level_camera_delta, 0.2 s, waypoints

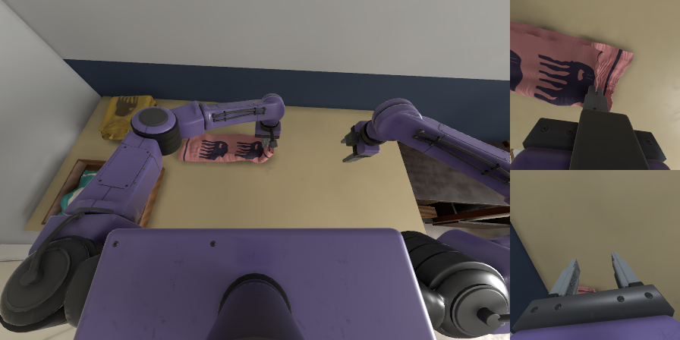R 322 513 305, 1 98 20, -3 20 -98, 60. L 43 626 406, -6 100 0, 100 6 -3, 2. Base. Head 0 66. Camera 1485, 0 91 41, 100 0 0

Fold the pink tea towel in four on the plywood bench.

R500501500 L499497500500500501498 B500500500
